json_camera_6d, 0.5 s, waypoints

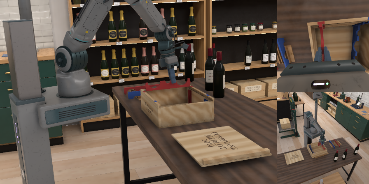R 161 -55 1575, 21 93 29, 25 24 -94, 8. Base. Camera 1306, -5 -97 -25
{"arm": {"position": [0.161, -0.055, 1.575], "rotation": [0.946, -0.267, 0.183, 0.249, 0.237, -0.939], "gripper": 0.008}, "base": [0.000, 0.000, 0.000]}

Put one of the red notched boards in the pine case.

{"arm": {"position": [0.163, -0.020, 1.584], "rotation": [0.947, -0.260, 0.186, 0.250, 0.237, -0.939], "gripper": 0.000}, "base": [0.000, 0.000, 0.000]}
